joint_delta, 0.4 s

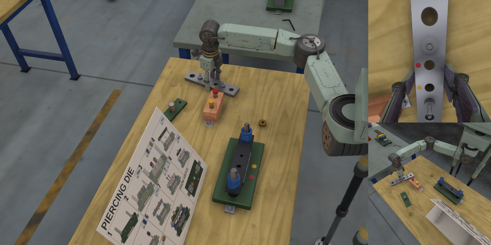R joints 73 96 -89 74 -85 92 17, 725 -360 19, 1 0 -100, -27 -96 0, 52. Torso joints 591. Base. Camera 392 777 1048, 27 -63 -73, -95 -30 -8

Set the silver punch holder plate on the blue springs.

R502508506502506507501490 B500500500
